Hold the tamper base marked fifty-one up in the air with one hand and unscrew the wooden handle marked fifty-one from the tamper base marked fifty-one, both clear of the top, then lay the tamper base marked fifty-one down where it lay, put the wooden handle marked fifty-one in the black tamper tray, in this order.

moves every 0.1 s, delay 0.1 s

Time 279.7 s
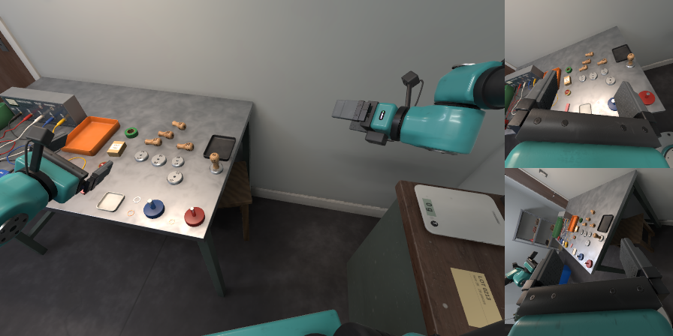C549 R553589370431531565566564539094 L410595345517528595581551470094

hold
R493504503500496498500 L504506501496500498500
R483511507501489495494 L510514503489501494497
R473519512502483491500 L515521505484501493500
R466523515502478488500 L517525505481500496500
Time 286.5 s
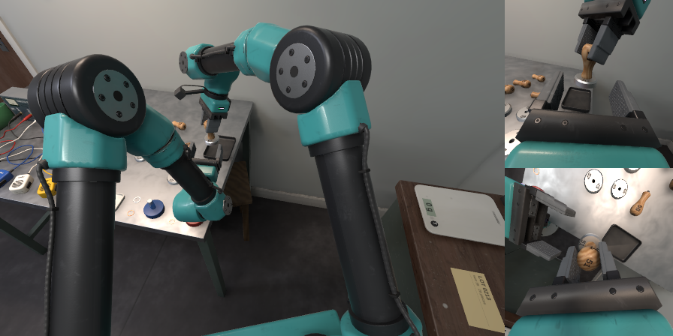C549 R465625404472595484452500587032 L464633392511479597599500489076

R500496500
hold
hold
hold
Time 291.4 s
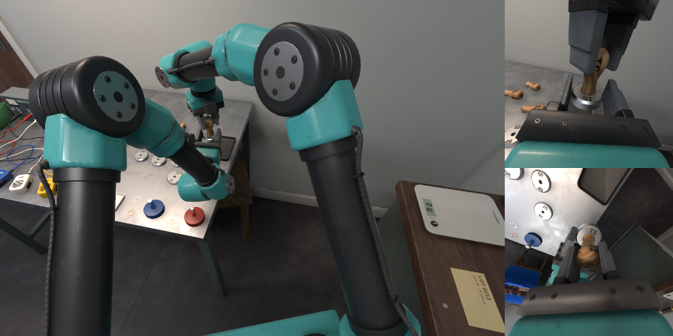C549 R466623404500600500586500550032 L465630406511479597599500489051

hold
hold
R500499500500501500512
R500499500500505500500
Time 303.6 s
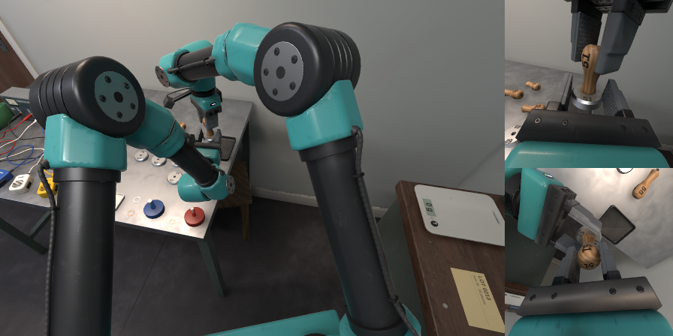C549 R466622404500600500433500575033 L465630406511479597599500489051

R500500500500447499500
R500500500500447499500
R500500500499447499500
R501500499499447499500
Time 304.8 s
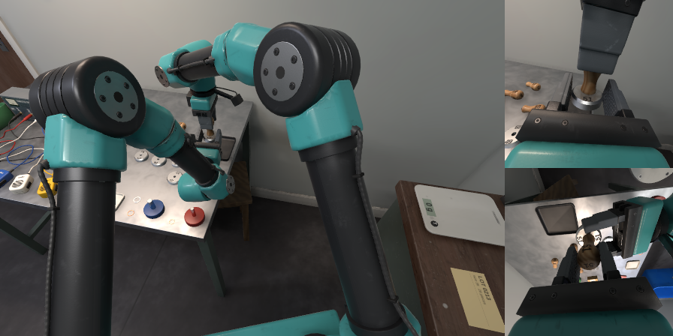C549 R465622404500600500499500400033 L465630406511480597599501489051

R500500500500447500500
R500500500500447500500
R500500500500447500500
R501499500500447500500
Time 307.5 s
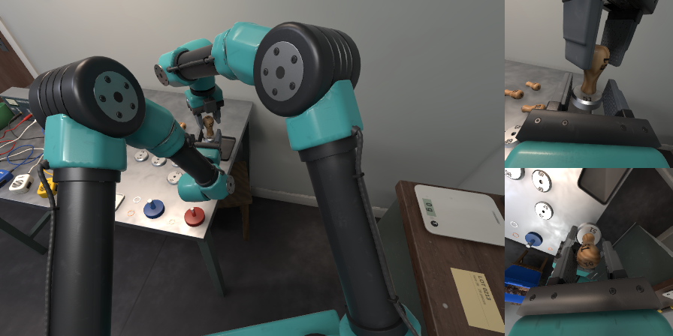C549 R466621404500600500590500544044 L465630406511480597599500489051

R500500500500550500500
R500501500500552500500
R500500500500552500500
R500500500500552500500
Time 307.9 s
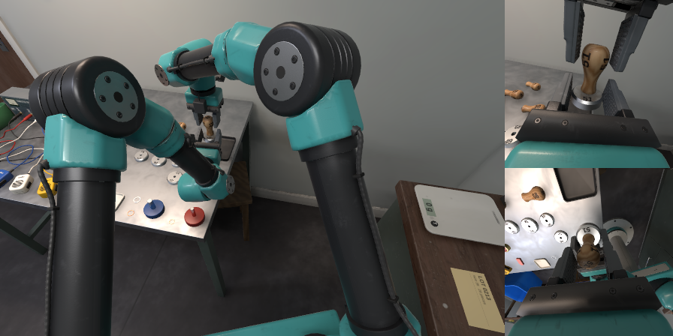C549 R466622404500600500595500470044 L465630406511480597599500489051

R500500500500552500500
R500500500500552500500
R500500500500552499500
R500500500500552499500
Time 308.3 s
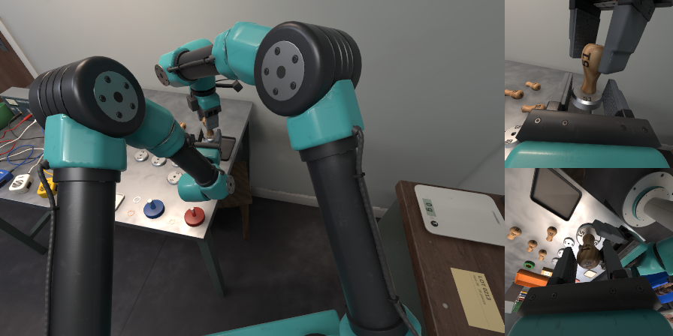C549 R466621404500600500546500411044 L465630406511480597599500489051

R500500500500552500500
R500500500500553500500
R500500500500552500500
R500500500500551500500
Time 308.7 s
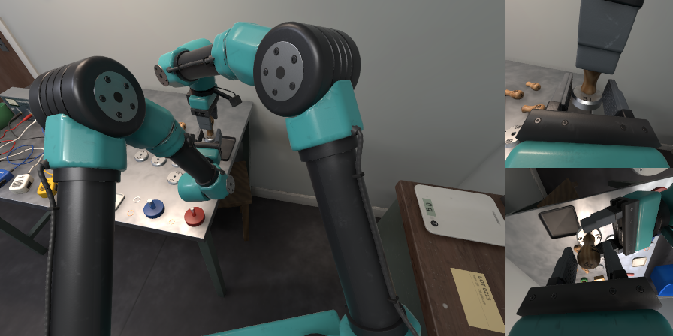C549 R466621404500600500469500405044 L465630406511480597599500489051

R500500500500552500500
R500500500500553500500
R500500500500553500500
R500500500500552500500
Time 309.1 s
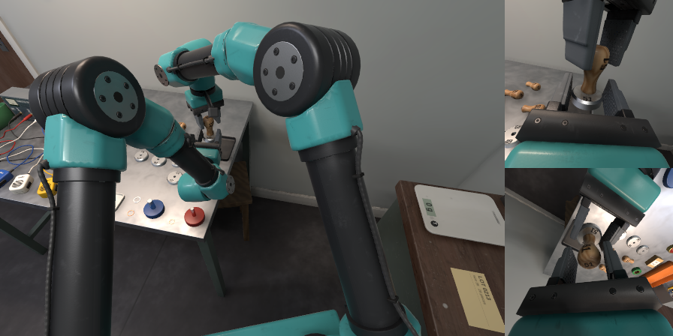C549 R466621404500600500411500455044 L465630406511480597599500489051

R500500500500552500500
R500500500500552500500
R500500500500552500500
R500500500500552500500
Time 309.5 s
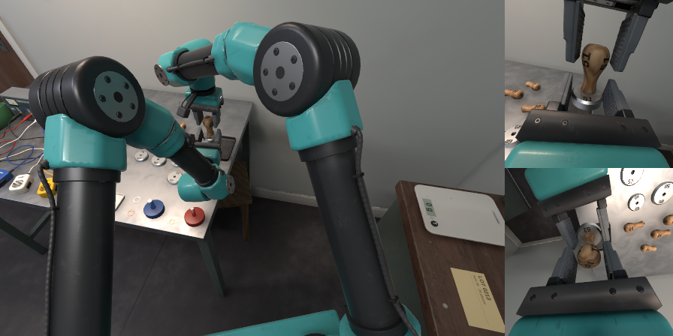C549 R466621404500600500405500532044 L465630406511480597599500489051

R500500500500552500500
R500501500500552500500
R500501500500552500500
R500501500500552500500
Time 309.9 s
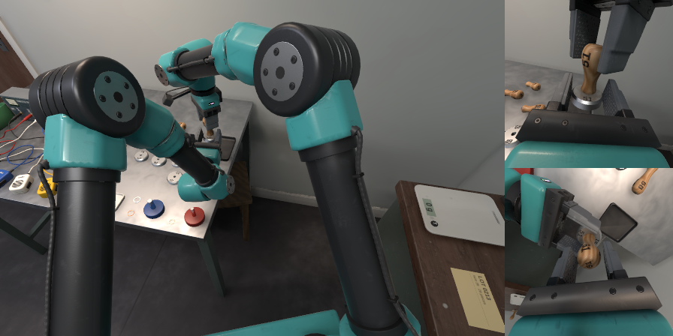C549 R466622404500600500456500590044 L465630406511480597599500489051

R500501500500552500500
R500501500500549500500
R500500500500543500478
R500500500500532500500
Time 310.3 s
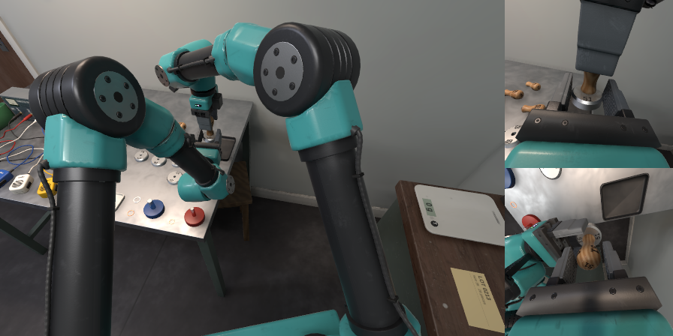C549 R466622404500600500530500595044 L465630406511480597599500489051

R500500500500515500500
R500500500500494500500
R500500500500473500500
R500500500500459500500
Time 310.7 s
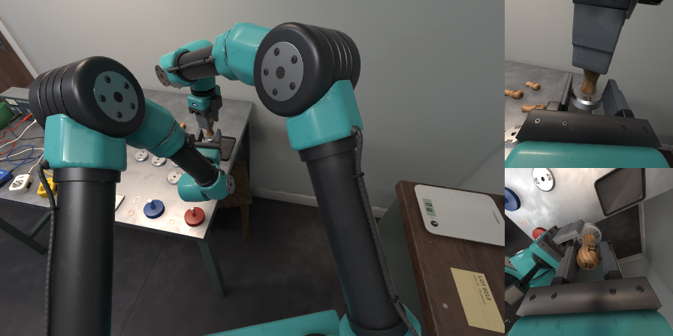C549 R466622404500600500539501592033 L465630406511480597599500489051

R500500500500452500500
R500500500500449500500
R500500500500448500500
R500500500500447500500
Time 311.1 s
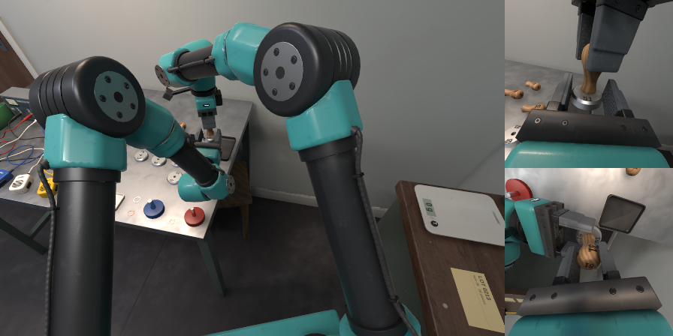C549 R466622404500600500468500595032 L465630406511480597599500489051

R500500499500447500500
R500500499500448500500
R500500500500447499500
R500500500500447499500
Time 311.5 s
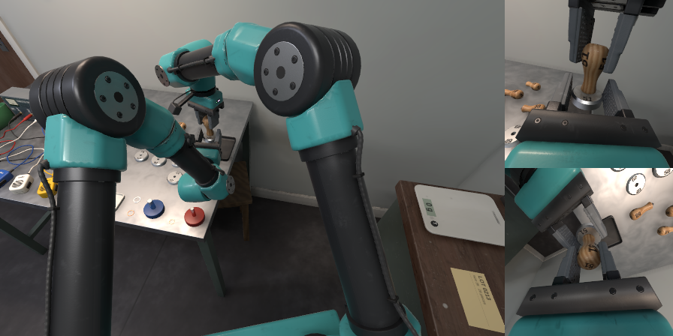C549 R465622404499600500409500542032 L465630406511479597599500489051

R500500500500448500500
R501500499500447500500
R501500500500447499500
R500500500500446499500 L500499500
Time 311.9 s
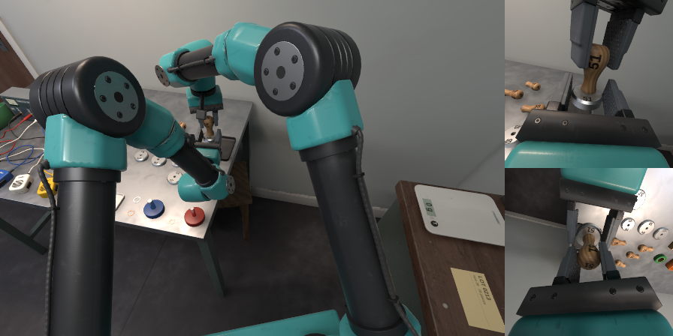C549 R466622404499600500406499465032 L465630406511479597599500489051

R500500500500447499500
R501500500501448500500
R501500500501448500500
R500500500500447499500
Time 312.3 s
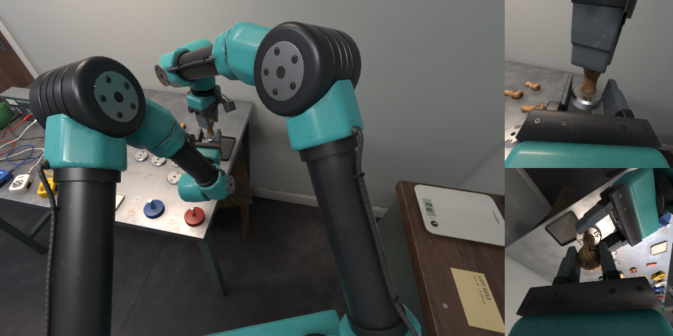C549 R465622404499600500451500413032 L465630406511479597599500489051

R500500500500447499500
R500500500501448500500
R501500500501448500500
R500500500500448500500
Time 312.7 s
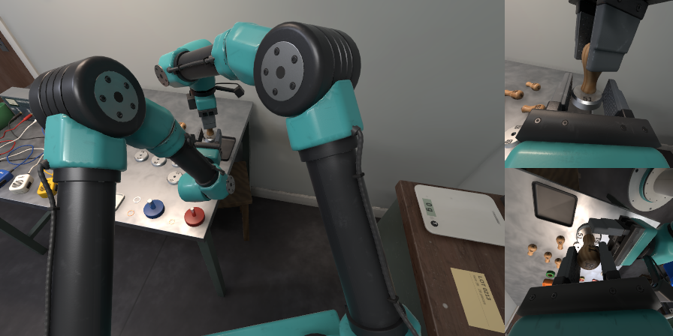C549 R465622404500600500537500407032 L465630406511479597599500489051

R500500500500447500500
R500500500500446500500
R501500500500447500500
R500500501500447500500
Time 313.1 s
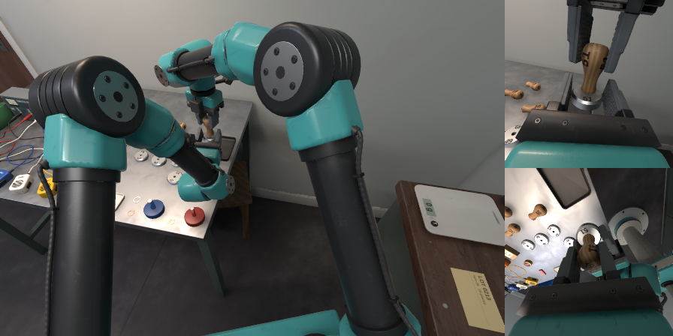C549 R465622404500600500593500462032 L465630406511480597599500489051

R500499501500447500500
R500499500500448500500
R501499500500453500500
R500499500500463500500
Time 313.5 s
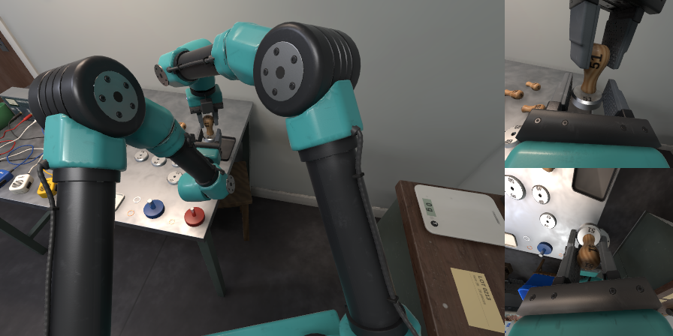C549 R465622404500600500592500538032 L465630406511480597599500489051

R500499500500480500500
hold
hold
R500499500500501500512
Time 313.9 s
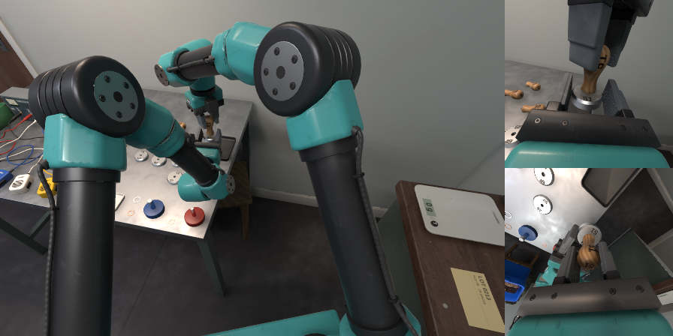C549 R465621404500600500580500560032 L465630406511480597599500489051

R500499500500505500500
R500499500500519500500
R500500500500533500500
R500500500500544500500
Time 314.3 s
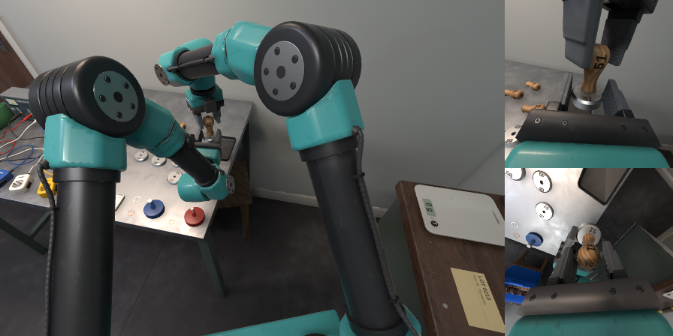C549 R466621404500600500590500544044 L465630406511480597599500489051

R500500500500550500500
R500500500500552500500
R500500500500552500500
R500500500500552500500
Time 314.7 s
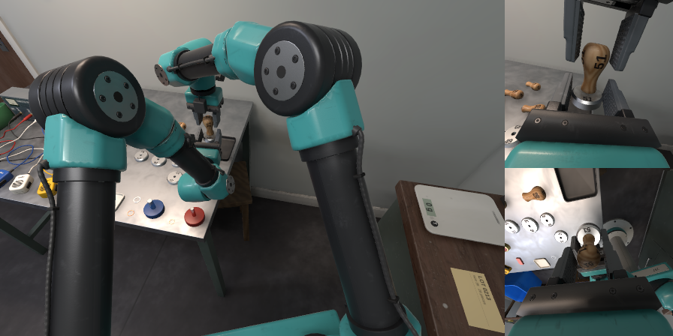C549 R466621404500600500596500471044 L465630406511480597599500489051

R500500500500552500500
R500500500500552500500
R500500500500553500500
R500500500500552500500
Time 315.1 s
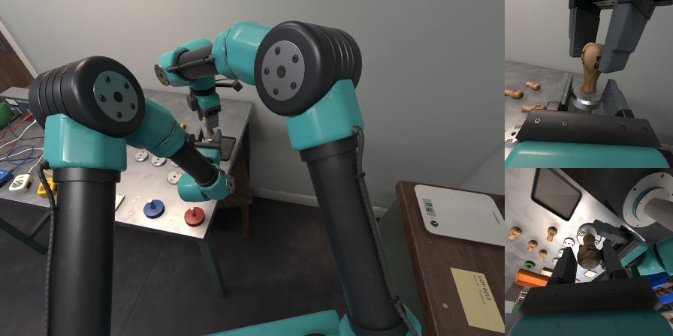C549 R466621404500600501547501412044 L465630406511480597599500489051

R500500500499552500500
R500500500499552500500
R500500500500552500500
R500500500500552500500
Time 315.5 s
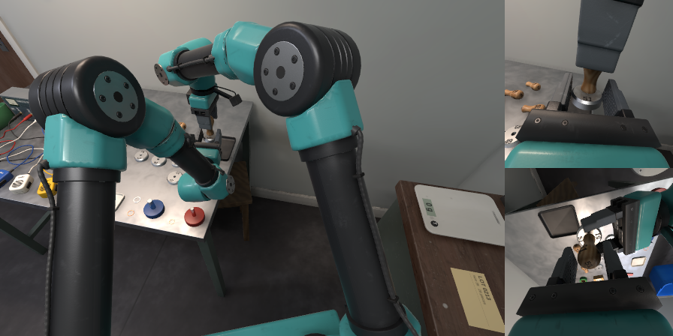C549 R466621404500600500470500405044 L465630406511480597599500489051

R500500500500552500500
R500500500500552500500
R500500500500553500500
R500500500500552500500
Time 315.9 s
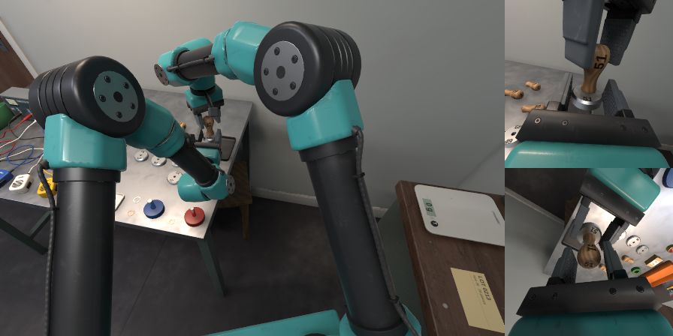C549 R466621404500600500411500454044 L465630406511480597599500489051

R500500500500553500500
R500500500500552500500
R500500500500551500500
R500500500500552500500
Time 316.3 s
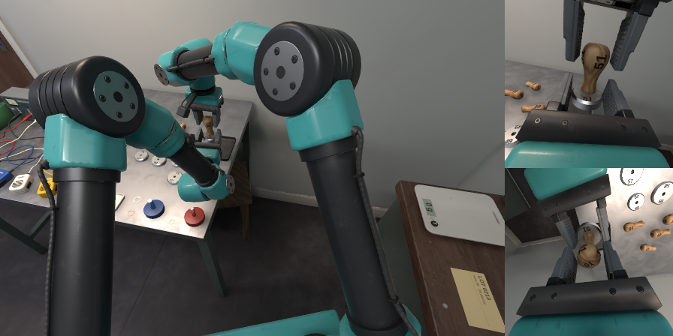C549 R466621404500600500403500522044 L465630406511480597599500489051

R500500500500553500500
R500501500500552500500
R500501500500552500500
R500501500500552500500
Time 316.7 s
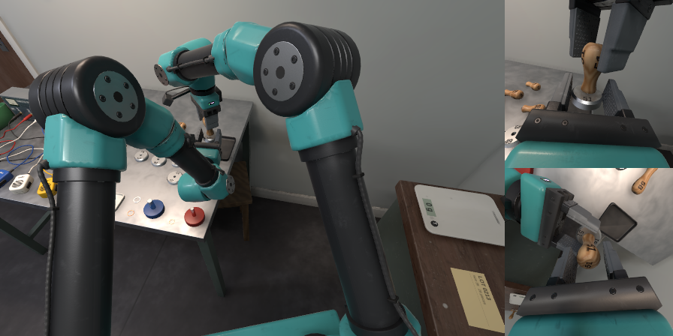C549 R466621404500600500456500590044 L465630406511480597599500489051

R500501500500552500500
R500501500500549500500
R500500499500545500478
R500500500500532500500
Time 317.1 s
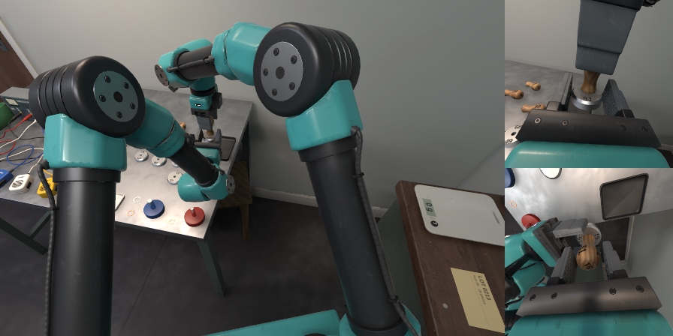C549 R466622404500600500530500595044 L465630406511480597599500489051

R500500500500514500500
R500500500500494500500
R500500500500474500500
R500500500500459500500
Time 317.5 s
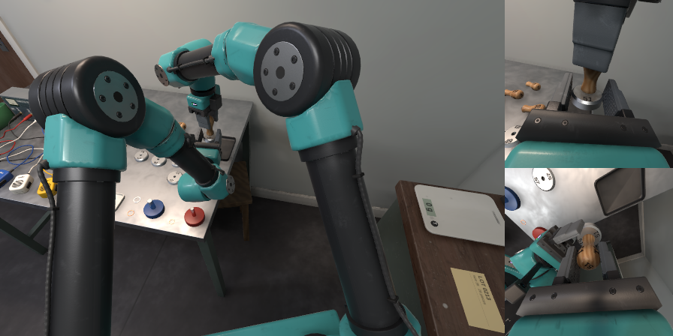C549 R466622404500600500539500592032 L465630406511480597599500489051

R500500500500452500500
R500500500500448500500
R500500500500447500500
R500500500500448500500
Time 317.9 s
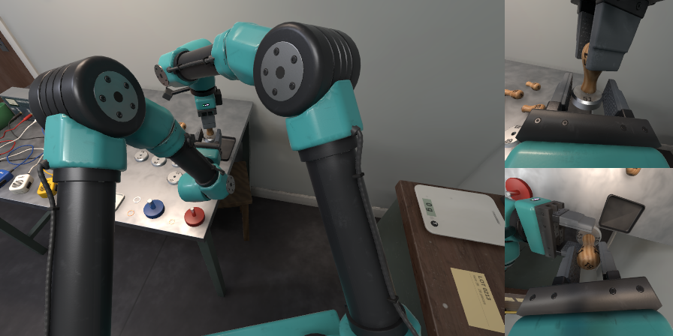C549 R465622404500600500467500594032 L465630406511480597599500489051

R500500500500448500500
R500500500500447500500
R500500500500448500500
R501500500500448500500
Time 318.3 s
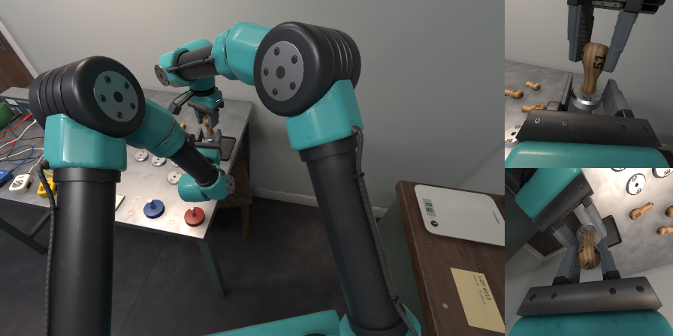C549 R465622404500600500414500551032 L465630406511480597599500489051

R501500500500448500500
R500500500500448499500
R500500500500447499500
R500500500500447499500
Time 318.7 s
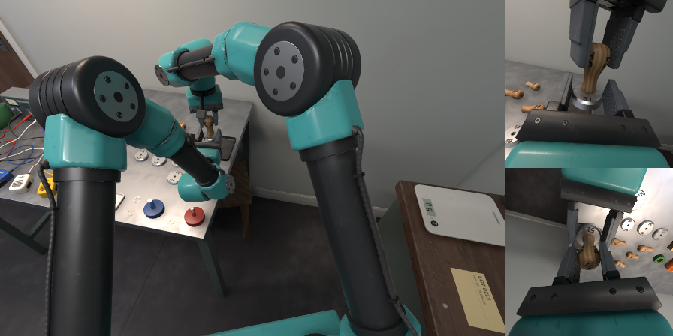C549 R465621404500600500406500465032 L465630406511480597599500489051

R501500500500447500500
R501500500500448500500
R500500500500447500500
R500500500501447499500
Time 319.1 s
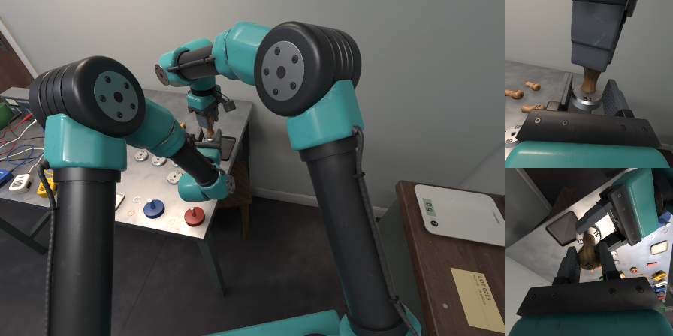C549 R466621404500600500459499409032 L465630406511480597599500489051

R500500500501447500500
R500500500500447500500
R500500501500447500500
R500500500500446500500
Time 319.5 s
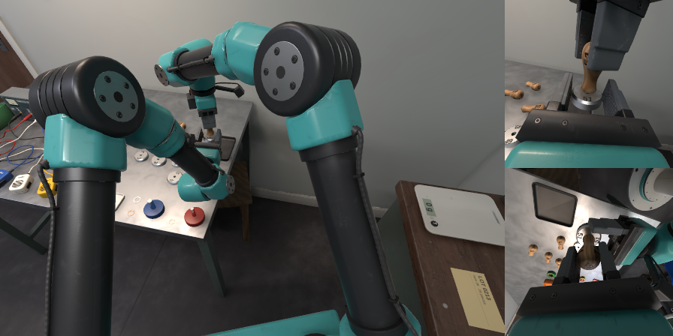C549 R465621404500600500538500407032 L465630406511480597599500489051

R500500500500448500500
R500500500500448500500
R500500500500447500500
R500500500500447500500
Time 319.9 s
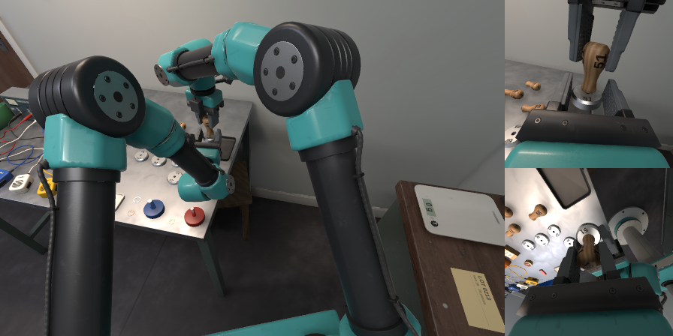C549 R465621404500600500592500462032 L465630406511480597599500489051

R500499500500447500500
R500499500500448500500
R500498500500453500500
R500498500500463500500
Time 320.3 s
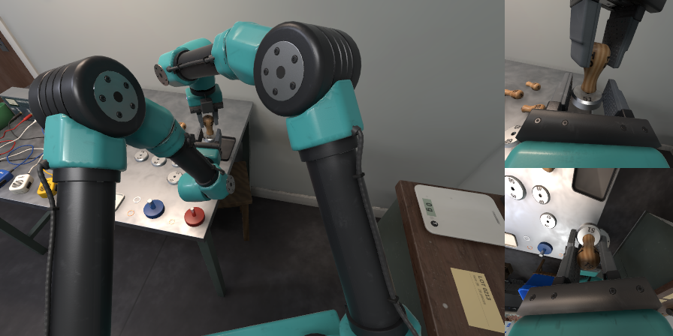C549 R465621404500600500593500538032 L465630406511479597599500489051

R500499500500479500500
hold
hold
R500499500500501500512
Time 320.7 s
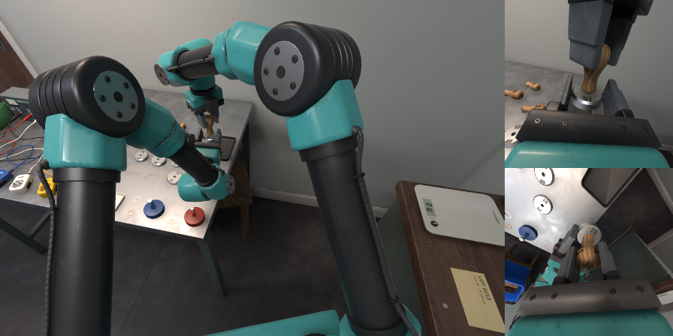C549 R466621404500600500580500561032 L465630406511479597599500489051

R500499500500505500500
R500499500500519500500
R500500500500534500500
R500500500500544500500
